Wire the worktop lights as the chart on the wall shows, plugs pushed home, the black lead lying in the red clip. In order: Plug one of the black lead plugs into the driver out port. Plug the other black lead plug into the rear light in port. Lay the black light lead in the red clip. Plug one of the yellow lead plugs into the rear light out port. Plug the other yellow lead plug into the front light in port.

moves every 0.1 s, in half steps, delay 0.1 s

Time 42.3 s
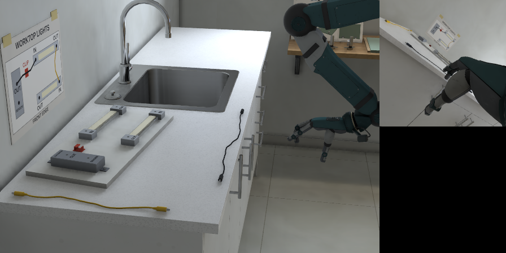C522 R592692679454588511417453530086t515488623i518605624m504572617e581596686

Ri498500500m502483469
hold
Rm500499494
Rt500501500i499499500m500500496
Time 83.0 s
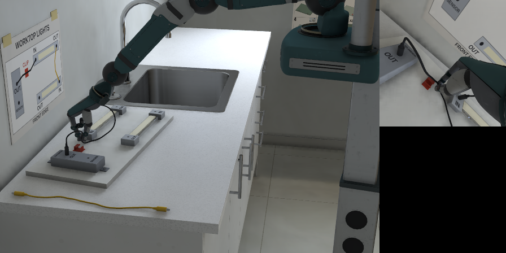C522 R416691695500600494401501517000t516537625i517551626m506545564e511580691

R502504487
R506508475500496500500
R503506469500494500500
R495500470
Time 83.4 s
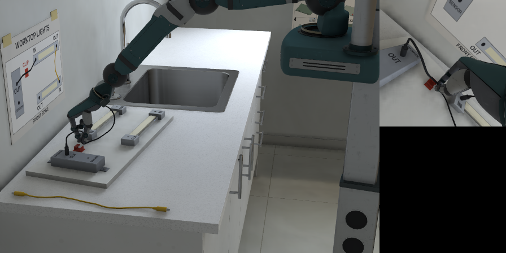C522 R417692693499600494401500516000t516537625i517551626m506545564e511580690

R491500471500496500500
R490502469500494500500
R490510469
R487516474500496500500
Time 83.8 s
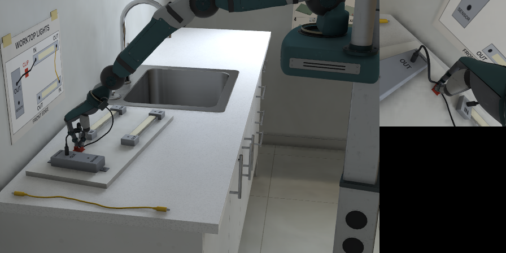C522 R415692686500600494401501512000t516537625i517551626m506545564e511582687

R485518484
R484516493
R489508496
hold
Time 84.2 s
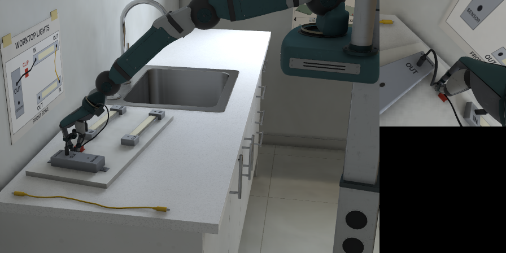C522 R412696682500600494401501510000t516537625i517551626m506545564e512591685

hold
hold
hold
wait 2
R501502504
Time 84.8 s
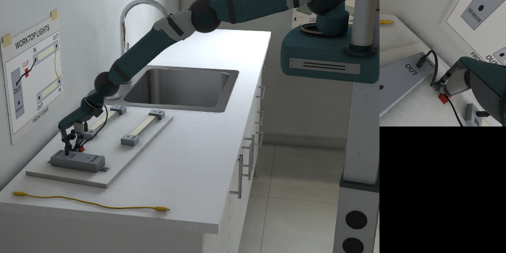C522 R411696682500600494401501510000t516537625i517551626m506545564e512592685

R504502509
R504502511500502500500
R502500510
R501500506
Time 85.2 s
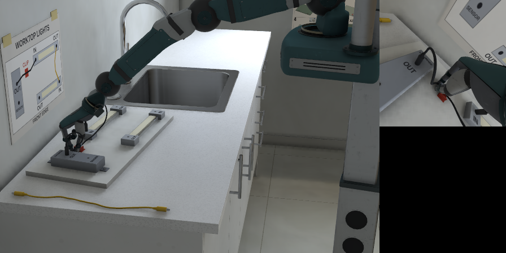C522 R412696684500600494401500511000t516537625i517551626m506545564e512592686

hold
R500500502
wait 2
Rt500501499i500499499m500499502
Rt500489500i499515501m500499507
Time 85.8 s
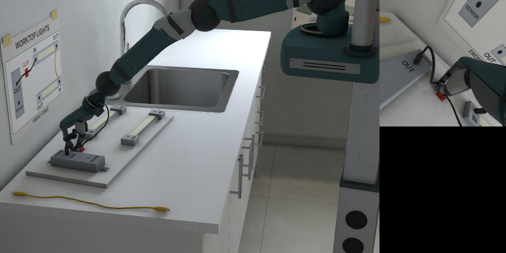C522 R412696684500600494401500511000t516537625i517551626m506545564e512591686

Rt499481500i498524501m500498508
Rt499479500i498522500m500498505
Rt499483499i499520498m500500503
Rt500493499i500513497
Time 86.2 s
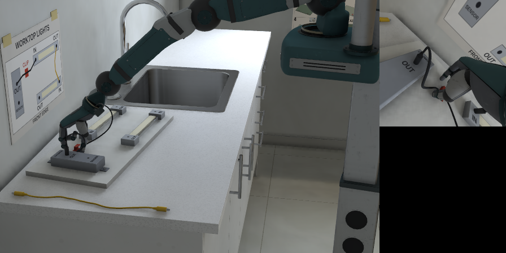C522 R412696684500600494401500511024t515519625i515573626m506542572e512591686

Rt500499500i500506499m500501502
Rt500502501i500498501
R500496500t500502500i500495501
R500494500i500496501
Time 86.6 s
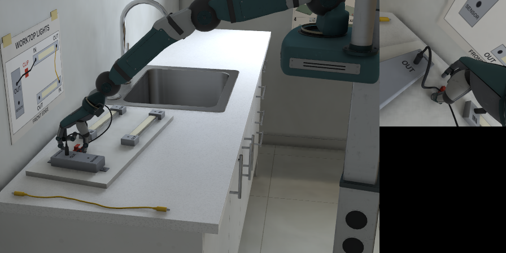C522 R412696684500600494401501511031t515515625i515580625m506543574e512591686

R500492500t500501500
R500490500
R500478502
R501466504
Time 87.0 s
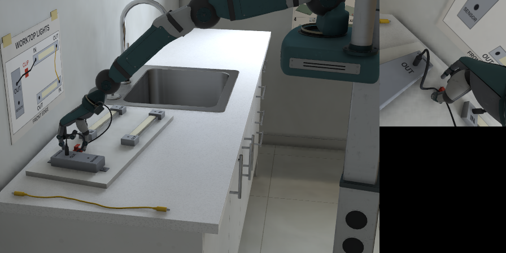C522 R412694684500600494401501511029t515517624i515577626m506543574e512589686

R503454504
R503446504
R501430504
R502416502
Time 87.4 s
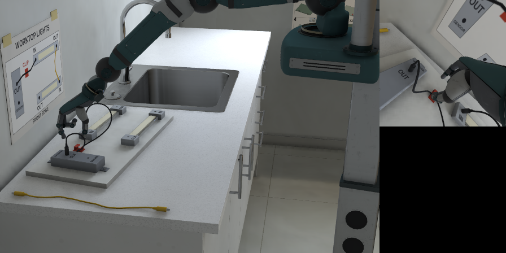C522 R412684685499600494401500511029t515517625i515577626m506543574e511578686

R507408493
R517412479500498498500
R531432456500494498500
R542454438499490496500
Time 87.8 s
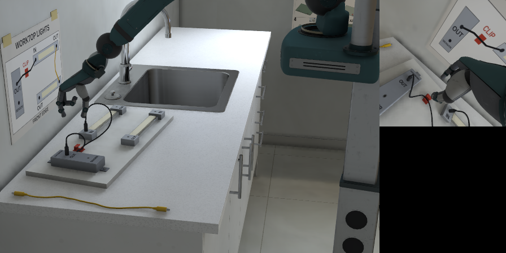C522 R415665682499600494401500510029t515517625i515577626m506543574e513560686

R542470438499490496500
R534482451499492496500
R519492472
R506498491500498498500
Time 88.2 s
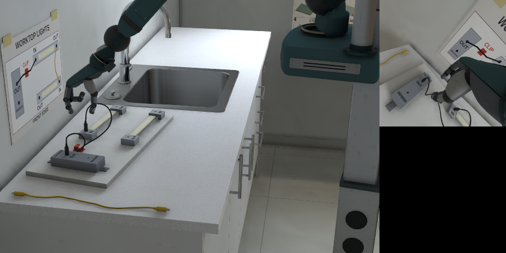C522 R423659671502600494400502504029t515517625i515577626m506543574e516548680

hold
hold
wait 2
Rt500497501i500504501
Rt500488501i500513501
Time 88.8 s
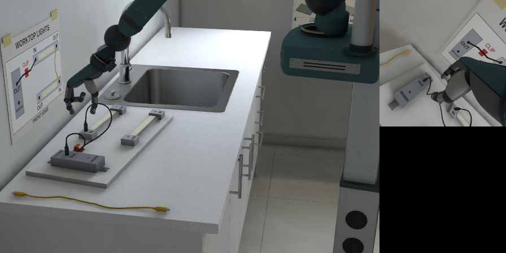C522 R423659670502600494400502503029t515517625i515577626m506543574e517547680

Rt500479500i500522499
Rt500476498i500520498
Rt500482497i500515497
hold
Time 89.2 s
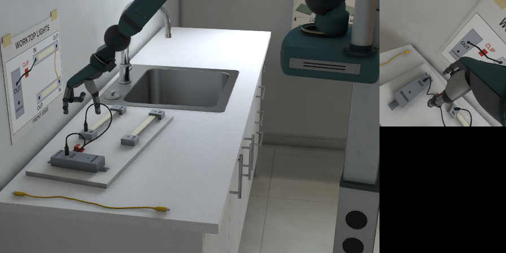C522 R423659670502600494400503503059t515497625i515598625m506543574e517547680

hold
hold
hold
R519506480505488503500t500508502i500493502
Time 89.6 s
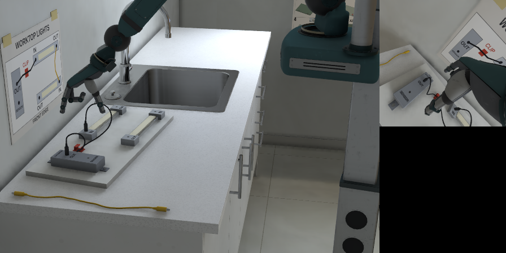C522 R423659670502600494400503503072t515488623i515605624m506543574e517547680

R539516458511478506500t500516501i500482498
R557528441514468508500t500516498i500483497
R567536431518462509500t500512494i500487490
R570540427518460509500t500510489i501488485
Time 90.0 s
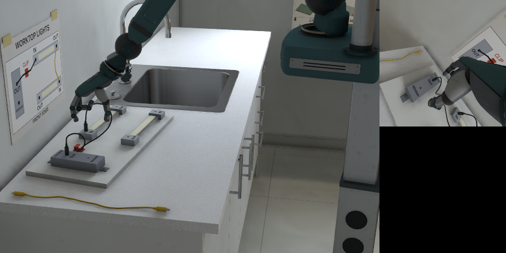C522 R434664659497600504402497481044t515505622i515585620m506543574e518544673

R570542425518460511500t501510485i501489487
R570544425516460511500t501512488i501490493
R571546422518460511500t501512493i501492498
R573546422518458511500t501510498i501495500
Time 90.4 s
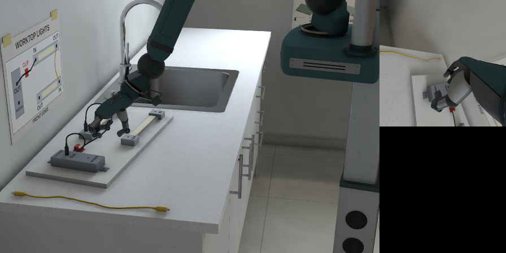C522 R449674644485598515413494452023t516519607i517571608m506543574e520545664

R573546422517458513500t501503499i501497500
R572546424517458513500
R572544424517458515500t500499500i500499500
R572544424515458516500
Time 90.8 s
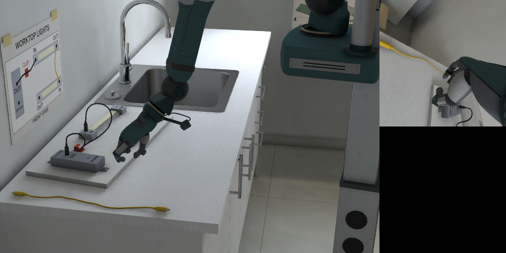C522 R462682630471594521430494429018t517523606i518569608m506543574e521549655

R572544424515460516500t500502499i500496499m500500499
R567542429513464514500t500503500i500499500m500501500
R562540436510468510500t500503499i500497499m500500499
R553534446508474509500t500501500i500502500m500500501
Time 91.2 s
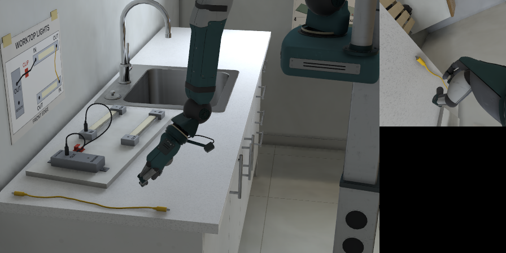C522 R475691615455587520454496411015t517525606i517567607m506544574e524557642

R543528458505480505500
R524516475501490504500
hold
hold
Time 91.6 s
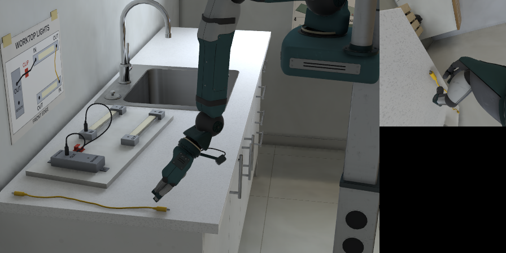C522 R482696607449584516465497406015t517526606i517568607m506544574e527563635

hold
R500512486500498498500t500501500i500499500
R498526476500496498500t501506498i501495498m500500498
R498530480t500502500i500498500m500500499
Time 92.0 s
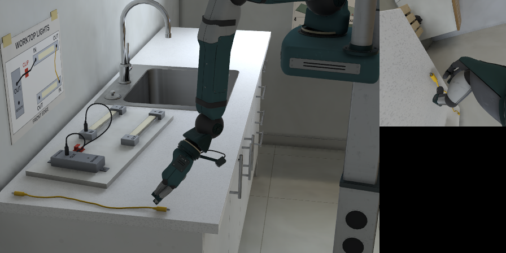C522 R482698605450585516466497406014t517526606i517568607m506544574e528564635

R498528490500498500500t501507498i501494498m500500497
R501526496t500500501i500499500m500500501
R502524500t500504499i500495499m500500498
Rt500497502i499503502m500500502
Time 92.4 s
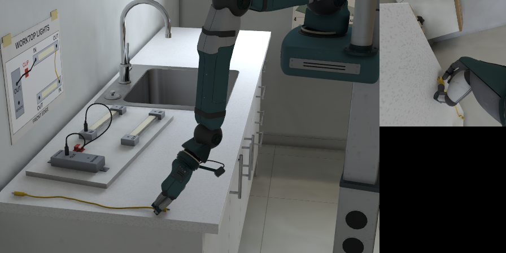C522 R482704603450585516467498406007t518531605i518563606m506543573e528570633

Rt500497502
Rt501495502
R500506502i499503502
Rt501502502i500497502
Rt501503501i500497501
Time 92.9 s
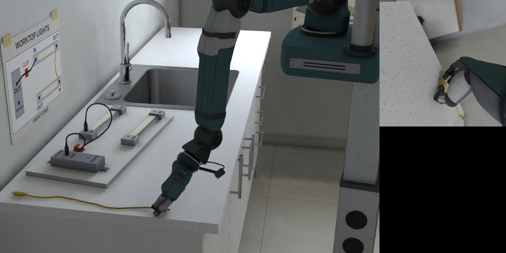C522 R482704603449585515467497406009t517530605i518564607m506543574e528572633

Ri500496501
Rt501503500i501495500
Rt501503500
Ri501495500
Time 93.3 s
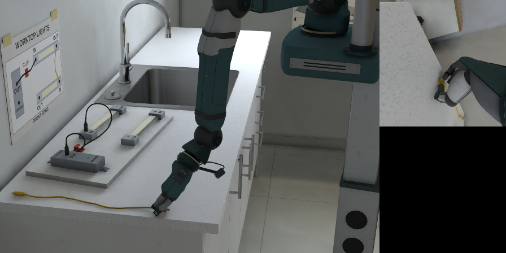C522 R482704603449585515467497406005t517533606i518562607m506543574e528572633

Ri500496501
Rt501497500i500500501
Rt501500500i500499500m500500499
Rt501502499i501498499m500500497
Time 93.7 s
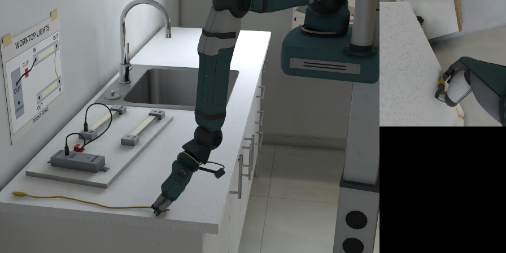C522 R482704603449585515467497406002t517534606i518559607m506543574e528572633

Ri500498499
Ri500497499m500500497
R503506504500502498500m500500497
R501506504496510491500m500500497
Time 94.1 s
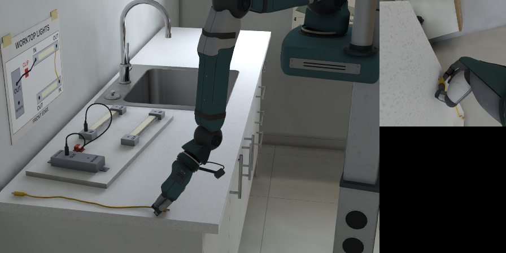C522 R482704603449585515467497406002t517535605i518559607m506543571e528572633

R501506504492520479500
R501506504487530472500m500500497
R499504504482538467500
R499504504480542467500
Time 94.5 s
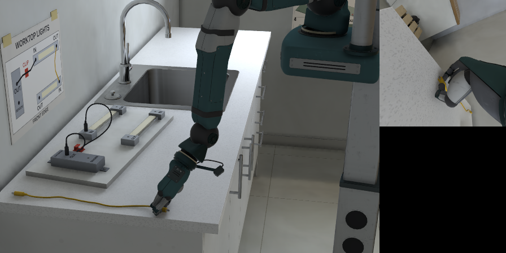C522 R482705603463592515454496411001t517535605i518559606m506543568e527570634

R501504504476544470500m500501498
R501504504475548472500
R499504504473548474500
R499504504471548477500
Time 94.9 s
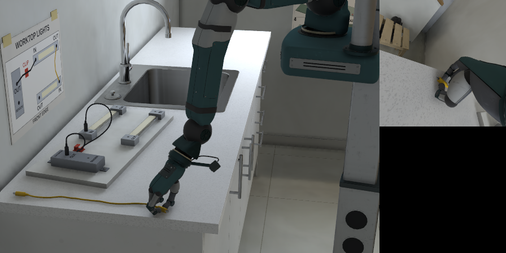C522 R483705603489599506427496432002t517535605i519558606m506544565e526569635

R501504504470548479500
R501504504467548484500
R501504504463546486500
R503504504461546489500
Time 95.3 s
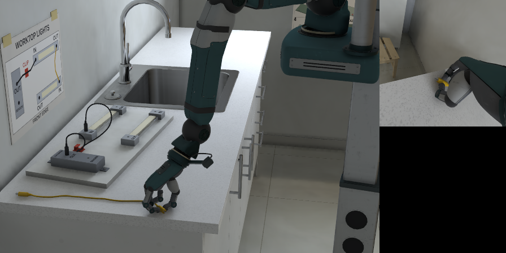C522 R484705603503599484407497462001t517535605i518558607m506545565e525569637

R503504504460544491500
R502506502457542496500
R502506502453538498500
R500506502451534501500
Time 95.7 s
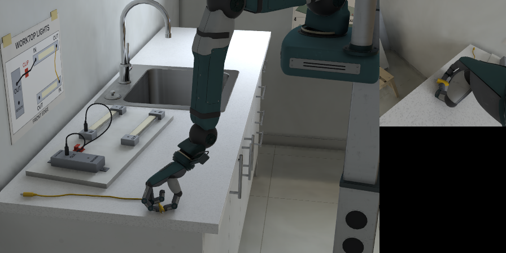C522 R484705602499589455400497495001t518535604i518558607m506545565e525574638

R501506504454530504500
R501506504460522505500
R500504502468516504500
R500504502482510501500
